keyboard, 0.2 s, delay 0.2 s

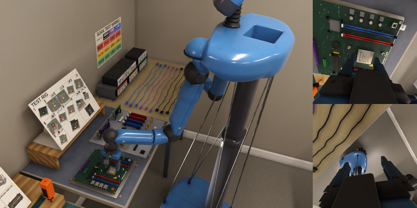R 324 1082 1772, 0 100 0, 77 0 64, 94. L -180 1126 990, 0 100 0, 95 0 -31, 55. Base. Camera 1178, 3 58 82, 100 -5 0

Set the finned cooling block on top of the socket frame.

L> d3 r5 w46 q18 z9
